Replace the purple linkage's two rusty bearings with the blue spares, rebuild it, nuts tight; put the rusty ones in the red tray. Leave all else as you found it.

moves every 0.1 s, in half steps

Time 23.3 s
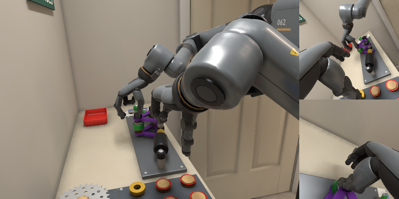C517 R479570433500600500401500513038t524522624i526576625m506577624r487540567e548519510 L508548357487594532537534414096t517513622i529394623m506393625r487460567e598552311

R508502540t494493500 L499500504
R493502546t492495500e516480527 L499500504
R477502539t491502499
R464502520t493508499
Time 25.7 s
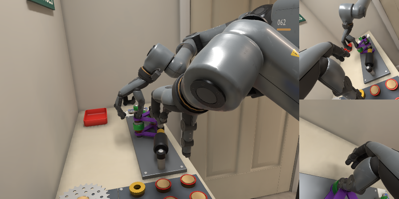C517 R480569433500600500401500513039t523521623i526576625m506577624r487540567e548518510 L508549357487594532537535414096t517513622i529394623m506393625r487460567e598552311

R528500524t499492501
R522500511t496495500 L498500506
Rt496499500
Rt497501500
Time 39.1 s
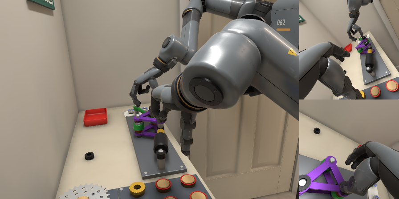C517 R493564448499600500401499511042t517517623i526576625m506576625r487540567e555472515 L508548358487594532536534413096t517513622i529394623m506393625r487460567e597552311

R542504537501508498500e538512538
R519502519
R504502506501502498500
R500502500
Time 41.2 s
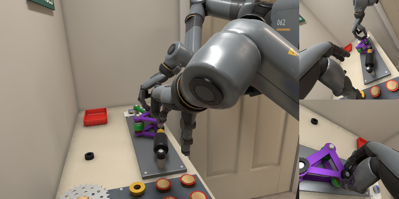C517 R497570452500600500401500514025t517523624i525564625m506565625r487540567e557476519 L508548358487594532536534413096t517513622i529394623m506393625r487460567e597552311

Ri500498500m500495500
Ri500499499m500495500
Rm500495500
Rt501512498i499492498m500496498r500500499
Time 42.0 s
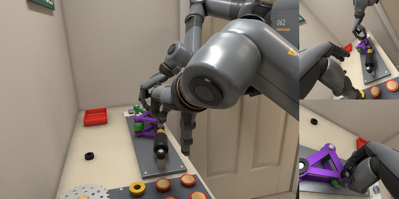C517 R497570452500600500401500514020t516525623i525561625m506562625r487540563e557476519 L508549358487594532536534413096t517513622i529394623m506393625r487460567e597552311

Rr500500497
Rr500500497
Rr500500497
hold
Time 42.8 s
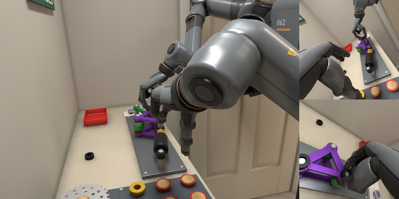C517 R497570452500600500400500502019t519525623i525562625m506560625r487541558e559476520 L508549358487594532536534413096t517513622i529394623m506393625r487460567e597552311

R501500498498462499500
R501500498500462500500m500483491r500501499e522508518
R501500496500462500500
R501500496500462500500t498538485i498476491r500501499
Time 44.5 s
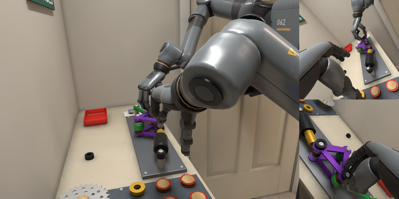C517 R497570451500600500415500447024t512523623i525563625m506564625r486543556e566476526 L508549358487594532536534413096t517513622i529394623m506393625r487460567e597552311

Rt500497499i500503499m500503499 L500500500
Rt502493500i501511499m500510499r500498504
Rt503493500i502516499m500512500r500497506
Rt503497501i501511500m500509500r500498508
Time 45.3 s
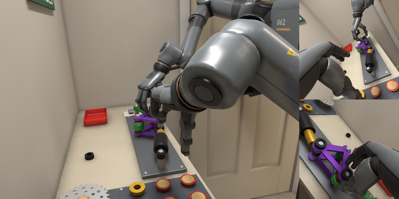C517 R497570451500600500414500449043t517517623i526577625m506576625r487540566e567476526 L508549358487594532536534413096t517513622i529394623m506393625r487460567e597552311

R499502502500566500500
R492500504500586500500
R482500504502590501500e447508468
R479500514502564501500e461500472
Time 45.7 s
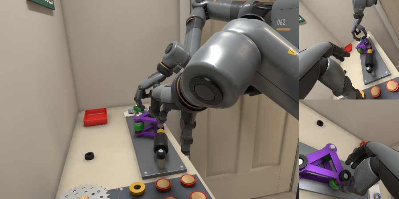C517 R495570452500600500400500508044t516515623i526576625m506576625r487540567e560480523 L508548358487594532536534413096t517513622i529394623m506393625r487460567e597552311

R480500527t500501500
R475500530500506500500
R466500520t500508500 L501498503
R463500498t501510500
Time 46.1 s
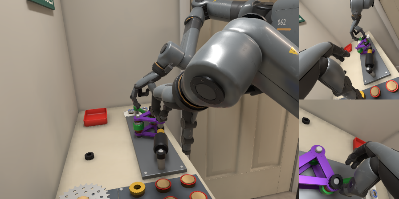C517 R490570457500600500401500515048t514512624i526576625m506576625r487540567e559480522 L508548358487594532536534413096t517513622i529394623m506393625r487460567e597552311

R468500475t503511500
R484498461t505510500
R502498454500498500500t508507500
R521502461t508499500 L501500496
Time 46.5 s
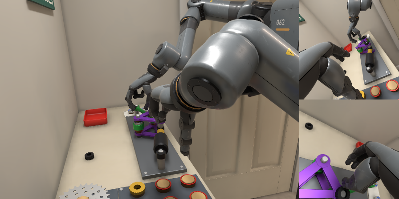C517 R487570450500600500401500514032t517528622i526576625m506576625r487540567e554480518 L507549358487594532536534413096t517513622i529394623m506393625r487460567e597552311

R533502477t506493501
R534502505t502491501
R529500527t500492501
R513502536t497493501e525492519
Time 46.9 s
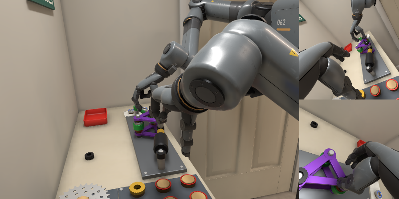C517 R493570450500600499401500514041t526519624i526576625m506576625r487540567e556480520 L508549357487594532537534414096t517513622i529394623m506393625r487460567e598552311

R498502546t495493501 L501498504
R482502540t491499500 L498500506
R466502527t493505499
R462500500t494510499
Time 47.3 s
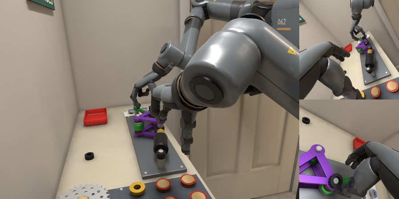C517 R490570458500600500401500514050t515510624i526576625m506576625r487540567e559479522 L508548358487594532536534413096t517513622i529394623m506393625r487460567e597552311

R467500472t498511499 L499502496
R482498458t501510500
R501496452t506508500 L502500494
R520498458t509502501
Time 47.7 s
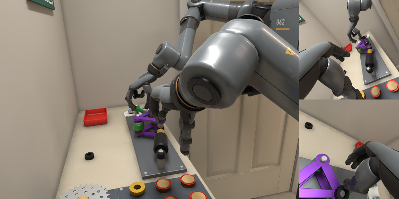C517 R487570450500600500401500514031t512528622i526576625m506576625r487540567e554480518 L507549358487594532536534413096t517513622i529394623m506393625r487460567e597552311

R533500475t508494502
R535504501t505489502
R534504526t502487502e525494519 L501498503
R518504540t498487501 L501498504
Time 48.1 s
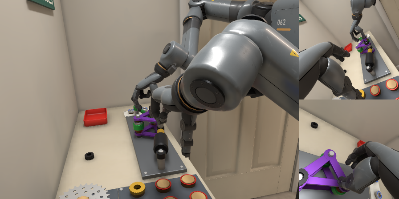C517 R493569450500600499401500513039t525521623i526576625m506576625r487540567e556480519 L508549357487594532537535414096t517513622i529394623m506393625r487460567e598552311

R501504549t494488501 L500498506
R482504542t494495500
R467502525t493503500
R465500499t494507500
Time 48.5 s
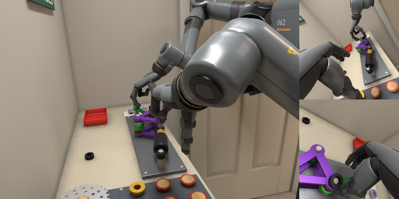C517 R490570458500600500401500514052t516507624i526576625m506576625r487540567e560480522 L508548358487594532536534413096t517513622i529394623m506393625r487460567e597552311

R469498473t497510500 L499502496
R482496460t501510500
R497496453t507511500
R515498454t511508501 L500500494
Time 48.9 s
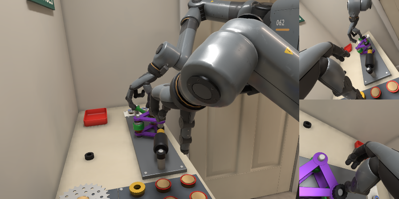C517 R487570452500600500401500514033t509527621i526576625m506576625r487540567e555480519 L507548359487594531536534413096t517513622i529394623m506393625r487460567e597552311

R533498465e492494491
R541500490t510490502
R542502518t506485502 L504498501
R537502529t502484502
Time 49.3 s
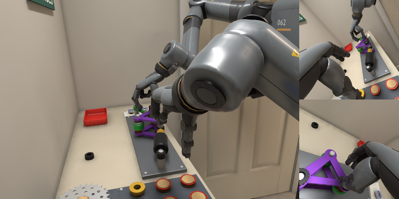C517 R494569450500600500401500513038t524522623i526576625m506576625r487540567e556479519 L508549356487594532537535414096t517513622i529394623m506393625r487460567e598552311

R527502520t497486501 L499498510
R515500505t496492500 L497500508
Rt495500500
R499500496t496504500
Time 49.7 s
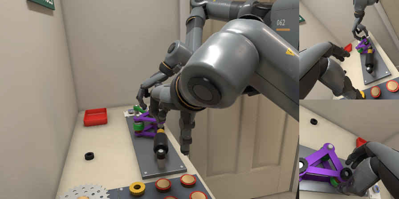C517 R497569452500600500401500514046t518514624i526576625m506576625r487540567e559479522 L507549358487594532536534413096t517513622i529394623m506393625r487460567e597552311

R499500496 L501500496
Rt499503500
hold
R491500501
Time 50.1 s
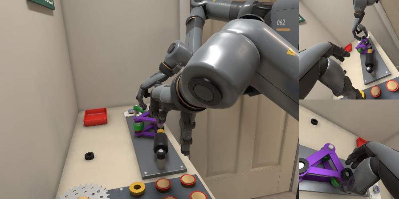C517 R497569452500600500401500514043t517517624i526576625m506576625r487540567e559479521 L508548358487594532536534413096t517513622i529394623m506393625r487460567e597552311

R482502504
R478502516
R482500530
R475500530
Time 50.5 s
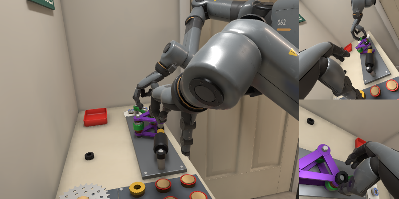C517 R493570455501600500401501514049t517511624i526576625m506576625r487540567e559480522 L508548357487594532536534413096t517513622i529394623m506393625r487460567e597552311

R466500518t500508499 L499500502
R465500497t501510499
R470500475t503510499
R484498461t505509500e469496473
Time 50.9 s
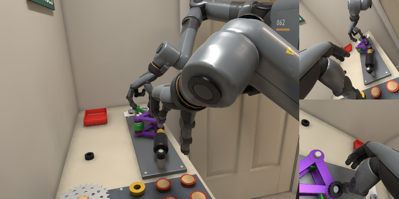C517 R487570455500600500401500514039t512521622i526576625m506576625r487540567e557480520 L507548358487594531536534413096t517513622i529394623m506393625r487460567e597552311

R501498452t508505500
R521500461t507498501 L502500494
R534502480t505494501
R538502506t502492501 L503498503
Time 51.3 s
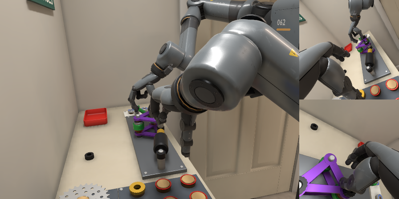C517 R491569448500600500401500513036t521524623i526576625m506576625r487540567e554479517 L508549357487594532537534414096t517513622i529394623m506393625r487460567e598552311

R535502527t500492501
R530500525t497493501
R525498515t494494501 L499500504
R514496503t494498500
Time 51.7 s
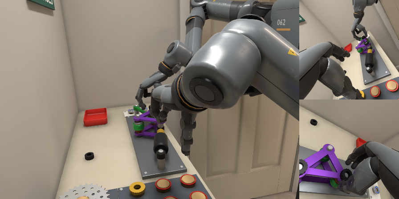C517 R497569452500600500401500514044t519516624i526576625m506576625r487540567e559480521 L508549358487594532536534413096t517513622i529394623m506393625r487460567e598552311

Rt497501500 L498500499
R499500496 L499500496
hold
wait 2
Rt500505500i500497500m500496500
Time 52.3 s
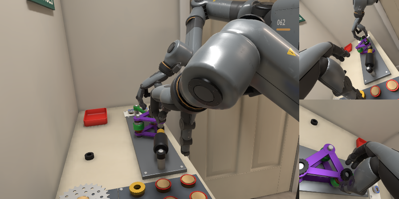C517 R497569452500600500401500514043t517517624i526576625m506576625r487540567e559480521 L508549358487594532536534413096t517513622i529394623m506393625r487460567e597552311

Rt500506500i500495500m500495500
Rt500506500m500495500
Rt500505500i500495500m500495500
Rt500505500i500496500m500495500
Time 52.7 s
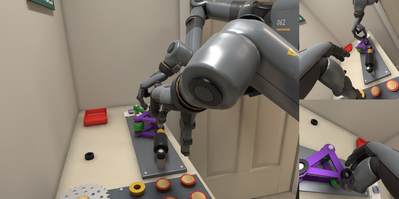C517 R497569451500600500401500514031t517523624i526571625m506570625r487540567e559480521 L508549358487594532536534413096t517513622i529394623m506393625r487460567e597552311

Rt500499500i500495500m500495500
Ri500495500m500495500
Rt500499499i500495500m500495500
Ri500495500m500495500
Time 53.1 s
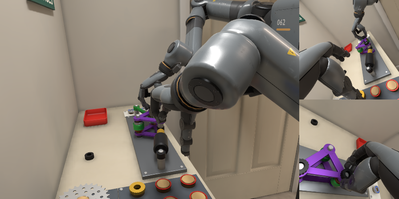C517 R497569451500600500401500514026t517522624i525565625m506564625r487540567e559480521 L508549358487594532536534413096t517513622i529394623m506393625r487460567e597552311

Ri500495500m500495500
Rt500502500i500499500m500499500
Rt501509499i500497499m500497499r500500499
Rt501516497i500494498m500494497r500500497
Rt502520495i499491497m500492496
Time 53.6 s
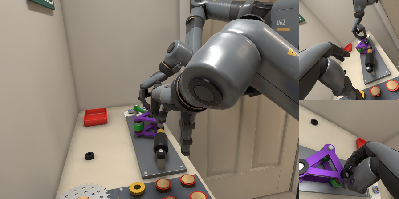C517 R497569451500600500401500514021t517524623i525563625m506562625r487540565e559480521 L508549358487594532536534413096t517513622i529394623m506393625r487460567e597552311

R502500501500486500500t502518495r500500497
R501500498500448500500t502519495i499489497m500490496r500500497e531492521
R501498498500414500500r500500497
R503498499500406500500r500500497
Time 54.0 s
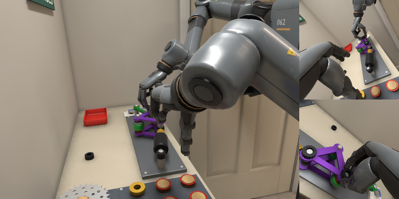C517 R497569451501600500405501469020t517525623i525563625m506561625r487540561e564478525 L508549358487594532536534413096t517513622i529394623m506393625r487460567e597552311

R503500499500410500500e520476504
R503500499498432499500r500501497
R503498499498458499500
R503500499500472500500
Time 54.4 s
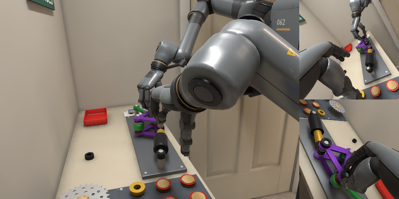C517 R497569451500600500428500431020t517525623i525562625m506561625r487541558e566473525 L507549358487594532536534413096t517513622i529394623m506393625r487460567e597552311

R503500499500474500500r500501498 L502498501
R503500499500474500500
R502500501502474501500e482464471
R500500500502474501500
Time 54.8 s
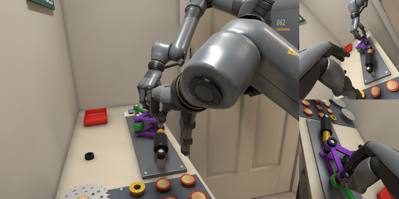C517 R497569451500600500443500418020t517525623i525562625m506561625r487542556e563467520 L508549358487594532536534413096t517513622i529394623m506393625r487460567e597552311

R500500500502474501500
R502500501503464499500
R502500501501452498500
R502498501498446499500
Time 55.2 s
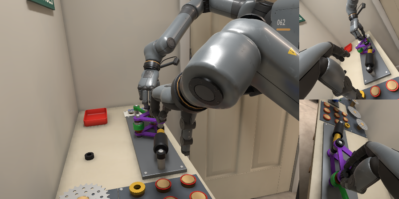C517 R497569451500600500470500405020t517525623i525562625m506561625r487542556e561472521 L508548358487594532536534413096t517513622i529394623m506393625r487460567e597552311

R502498501500442500500
R502498501500426500500
R502498501500406500500
R501496503500396500500e441532455
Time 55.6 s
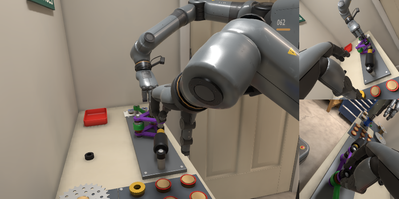C517 R498569451500600500530500405020t517525623i525562625m506561625r487542556e554480518 L508548358487594532536534413096t517513622i529394623m506393625r487460567e597552311

R501496503500394500500
R501496503501394503500e442520439
R501496503501394503500t500519495r500501500
R499496504502394501500e456514437
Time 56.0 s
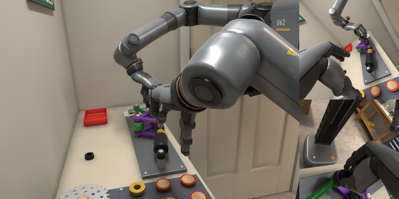C517 R498569451500600499590500456020t517525623i525562625m506561625r486543556e542486505 L508548358487594532536534413096t517513622i529394623m506393625r487460567e597552311

R499498504502396501500
R499500504503396503500e470492444
R499500504503394503500
R497498501503394503500e486488466
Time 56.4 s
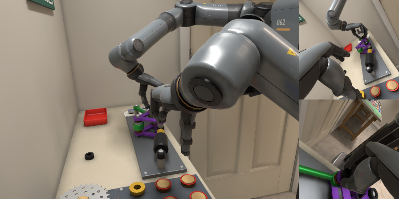C517 R498568452500600499594500533020t516525623i525562625m506561625r486543556e536486494 L508549358487594532536534413096t517513622i529394623m506393625r487460567e597552311

R497500501502400501500
R497496501502434501500
R499494502501474503500
R499494502
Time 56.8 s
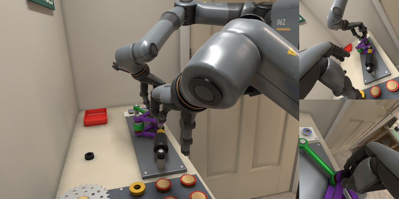C517 R498568452501600499574500567020t516525623i525562625m506561625r486543556e536484492 L508548358487594532536534413096t517513622i529394623m506393625r487460567e597552311

hold
hold
hold
R500500500
Re499522508
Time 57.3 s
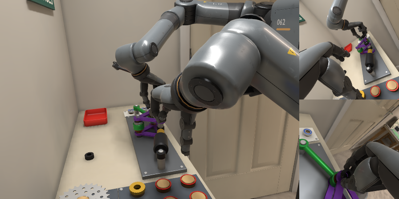C517 R498567452500600500574500567020t516525623i525562625m506561625r486543556e536484492 L508548358487594532536534413096t517513622i529394623m506393625r487460567e597552311

Re504542520
R499500502e504550520
Re503550516
Rt503519495e504548512 Le500500500
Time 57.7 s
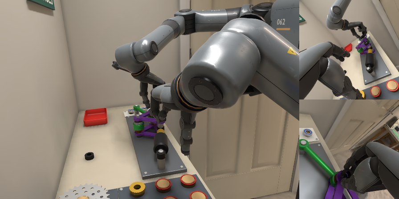C517 R498567452500600499574500567020t516525623i525562625m506561625r486543556e536494496 L508548358487594532536534413096t517513622i529394623m506393625r487460567e598552311

R501492498e504532508
R500478500e503508505
R493476496502518501500e497496495
R484484486502546501500
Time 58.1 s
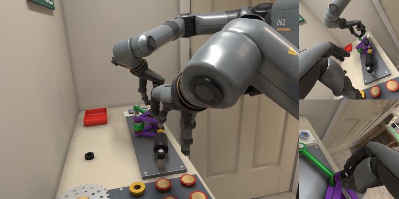C517 R497563451500600500581500559020t517525623i525562625m506561625r486543556e537498497 L508548358487594532536534413096t517513622i529394623m506393625r487460567e597552311

R477490482500564500500
R473492480498570499500
R472492478498578499500
R466496474500592500500e497500491
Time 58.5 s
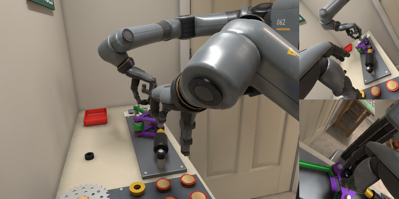C517 R490562446500600500600500505020t517525623i525562625m506561625r486543556e535499493 L508549358487594532536534413096t517513622i529394623m506393625r487460567e597552311

R463498473499600502500e501498503
R463498473499602502500e507500517
R463500473500604500500e512500527
R463500473498604499500e517496537
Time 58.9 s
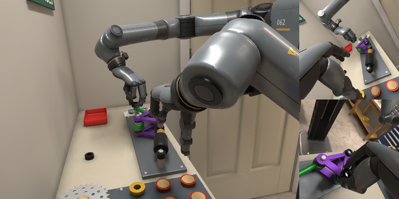C517 R482562440501600501574500433020t517525623i525562625m506561625r486543556e536499495 L508548358487594532536534413096t517513622i529394623m506393625r487460567e597552311

R463500473499604502500
R463500473499604502500
R465500473499604502500e528482549
R465502473499604502500e527468540
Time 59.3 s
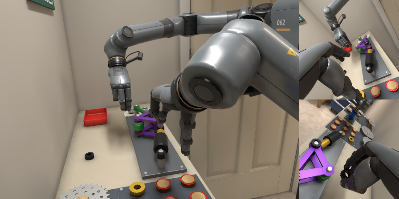C517 R474562434501600501503501400020t517525623i525562625m506561625r486543556e541497504 L508548358487594532536534413096t517513622i529394623m506393625r487460567e597552311

R466500474499596502500
R472500476499582502500
R475500479499574502500
R477500482501570503500
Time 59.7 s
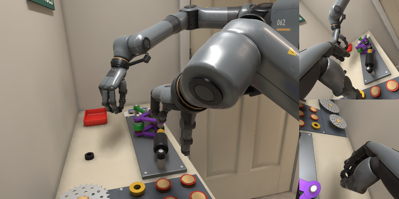C517 R467562429502600501444501417020t517525623i525562625m506561625r486543556e543490507 L508548358487594532536534413096t517513622i529394623m506393625r487460567e597552311

R479500480501568504500e494494492
R480502479499568504500e492530493
R476514477499576502500e484552484
R470528477501584503500e472552457
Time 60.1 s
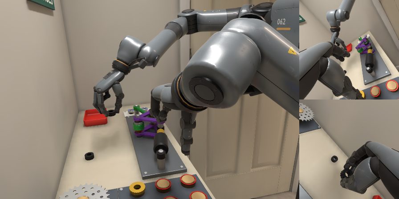C517 R461564425501600500408501460020t517525623i525562625m506561625r486543556e541494504 L508548358487594532536534413096t517513622i529394623m506393625r487460567e598552311

R477560482501562503500e475552456
R491596491501526503500e485556468
R499606497e496558480
R502596501e499554483
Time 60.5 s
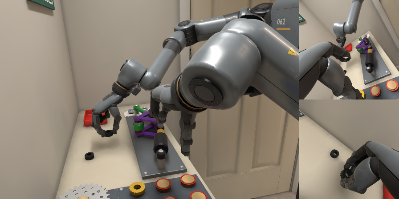C517 R459583423501600500402501479020t517525623i525562625m506561625r486543556e537506497 L508548357487594532536534413096t517513622i529394623m506393625r487460567e598552311

R503572503e500538487
R502546501
R501524498
hold
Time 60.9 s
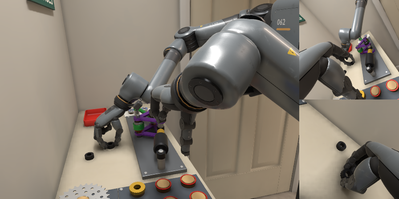C517 R459592423500600500402500479020t517525623i525562625m506561625r486543556e537512494 L508548357487594532536534413096t517513622i529394623m506393625r487460567e597552311

hold
Rt501517496m500492496
R500496500t500508499i500495499m500496499
Rt500499500i500501500m500501500
